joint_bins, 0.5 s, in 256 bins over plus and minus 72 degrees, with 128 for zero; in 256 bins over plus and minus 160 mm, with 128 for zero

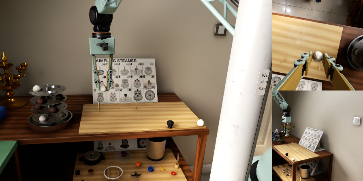R joints -25 48 83 -1 50 24, 836 379 198, -1 -2 -100, -3 100 -2, 36. Torso joints 155. Camera -272 401 546, 93 -16 -32, -16 -99 3

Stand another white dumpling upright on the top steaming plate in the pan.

117 135 105 128 144 139 44 128
